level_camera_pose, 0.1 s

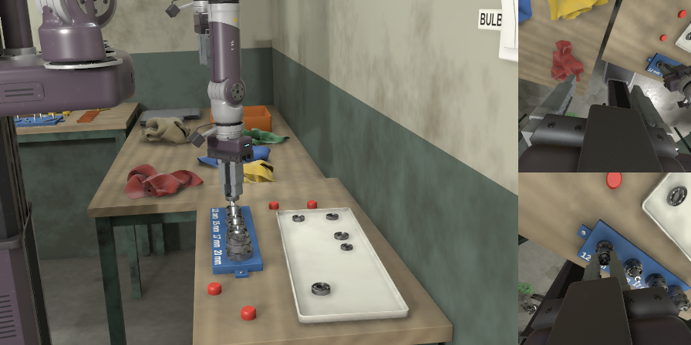R -76 401 1249, 0 100 0, 78 0 -62, 19. L -134 141 1511, 0 100 0, 27 0 -96, 94. Base. Camera 473, -1 28 96, 100 4 0
R481600562500600500578500438019 L467535628500600500527500404094 B500500500

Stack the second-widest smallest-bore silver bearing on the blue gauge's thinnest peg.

R481603562 L467535628500600501527500404094
